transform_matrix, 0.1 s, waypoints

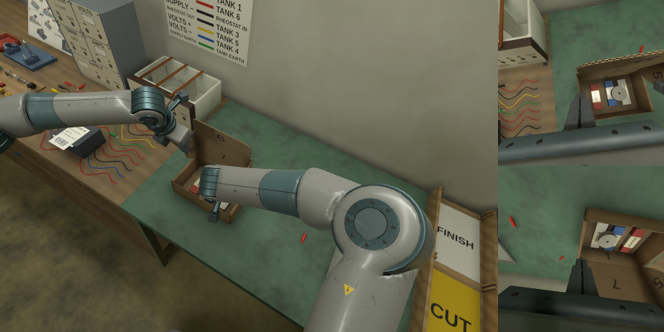R 669 -3 1002, 57 -7 -82, 12 99 0, 2. L 699 213 1038, 36 -5 -93, -16 -99 -1, 2. Base. Camera 244 -118 1687, 59 14 -80, 36 -93 10
right matrix: -0.809 0.123 0.575 0.669 0.099 0.992 -0.072 -0.003 -0.579 -0.001 -0.815 1.002; gripper: 0.002
left matrix: 0.918 -0.159 0.364 0.699 -0.150 -0.987 -0.053 0.213 0.368 -0.006 -0.930 1.038; gripper: 0.002
base: 0.000 0.000 0.000

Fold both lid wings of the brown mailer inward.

right matrix: -0.586 0.234 0.776 0.653 0.176 0.971 -0.159 0.008 -0.791 0.043 -0.611 0.977; gripper: 0.000
left matrix: 0.787 -0.049 0.615 0.671 -0.013 -0.998 -0.063 0.210 0.617 0.042 -0.786 1.011; gripper: 0.000
